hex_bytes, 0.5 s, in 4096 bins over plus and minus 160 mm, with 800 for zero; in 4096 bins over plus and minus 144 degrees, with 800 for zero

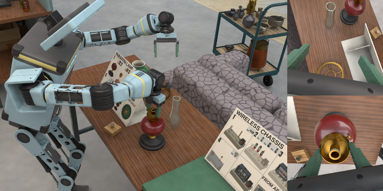R 64 1044 1285, -1 100 0, 70 1 -71, 58. L 143 902 1625, 2 85 -53, -100 1 -3, 110. Base. Camera 1257, 1 59 81, 100 -1 0

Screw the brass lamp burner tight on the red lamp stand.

8067FF8047FB7FFB5998B800800800800800800000800800800
